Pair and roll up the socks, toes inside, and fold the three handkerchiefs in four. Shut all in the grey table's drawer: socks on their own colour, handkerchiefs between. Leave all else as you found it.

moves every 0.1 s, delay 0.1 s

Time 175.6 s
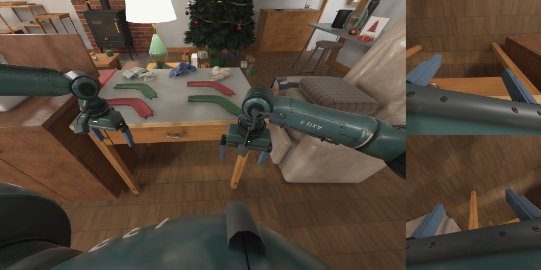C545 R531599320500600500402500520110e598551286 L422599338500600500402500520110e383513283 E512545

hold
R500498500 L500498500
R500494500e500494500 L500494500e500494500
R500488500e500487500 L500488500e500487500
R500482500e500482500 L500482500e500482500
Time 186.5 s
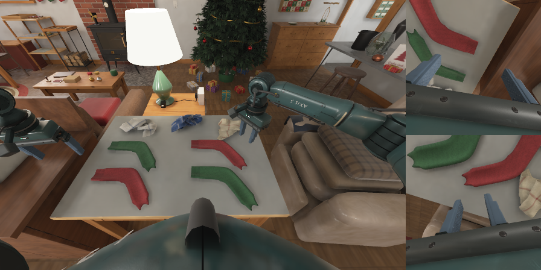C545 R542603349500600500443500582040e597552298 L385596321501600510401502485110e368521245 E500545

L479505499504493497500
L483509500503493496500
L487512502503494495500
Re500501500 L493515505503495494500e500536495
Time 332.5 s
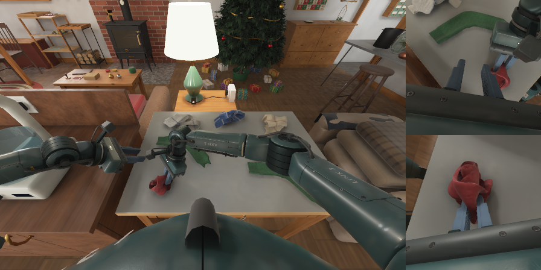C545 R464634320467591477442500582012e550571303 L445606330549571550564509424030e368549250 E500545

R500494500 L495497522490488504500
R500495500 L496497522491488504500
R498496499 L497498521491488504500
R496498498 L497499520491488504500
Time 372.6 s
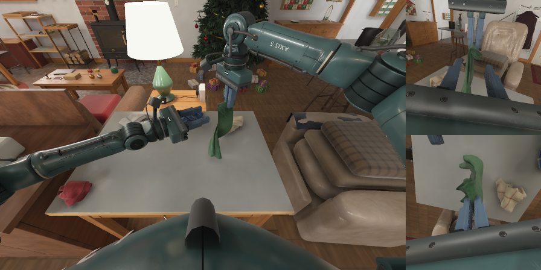C545 R522571356500600500453500588006e578528307 L502572345588500547546513412042e390569279 E500545

L500500500493499496500
L500500500495500497500
L500500501496500498500
hold
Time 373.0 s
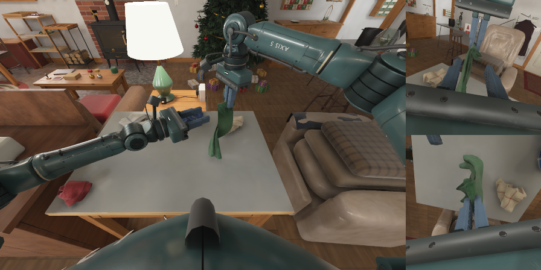C545 R522571356500600500453500588006e578528307 L502571345588500547547502412042e390570279 E500545

hold
hold
R497501499 L500500500500500500508
R494501498
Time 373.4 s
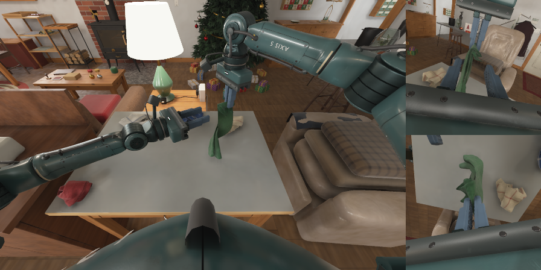C545 R522571356500600500453500588006e578528307 L502571345588500548548500412043e390571279 E500545

R491501496
R490501495
R489501494
R489501494
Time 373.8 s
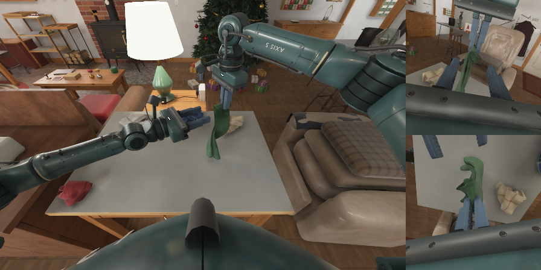C545 R518571354500600500453500588006e576528308 L502571345588500548548500412050e390571279 E500545

R488501494
R488501494
R488501493
R488501493
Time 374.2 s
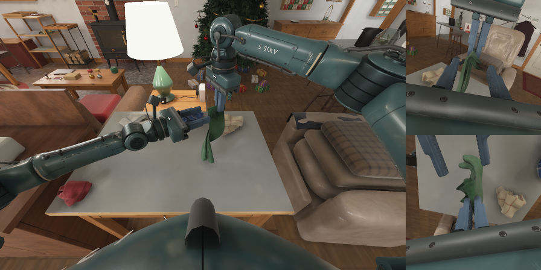C545 R512572351500600500453500588006e573529308 L502571345588500548548500412050e390571279 E500545

R488501494
R489501495
R490501495
R491501496
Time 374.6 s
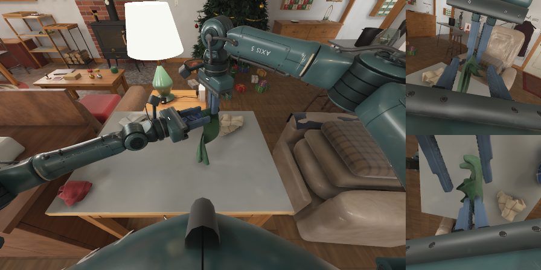C545 R508572349500600500453500588006e571529309 L502571345588500548548500412050e390571279 E500545

R493501497
R495501497
R497500498
hold
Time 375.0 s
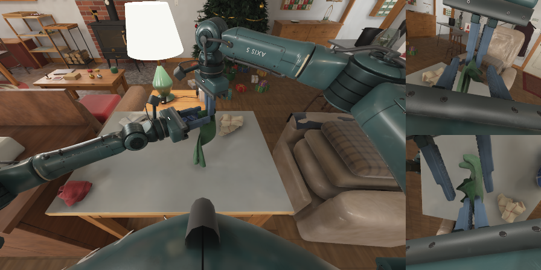C545 R505573347500600500453500588006e569529309 L502571345588500548548500412050e390571279 E500545

hold
hold
hold
hold
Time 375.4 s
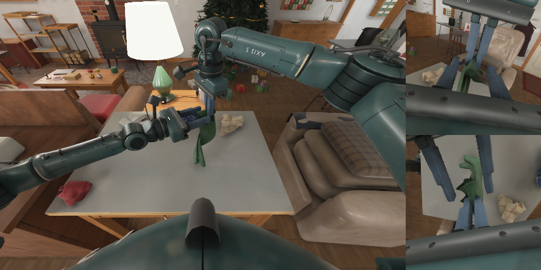C545 R505573347500600500453500588006e569529309 L502571345588500548548500412050e390571279 E500545

hold
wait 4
L500500500500500500493
hold
hold
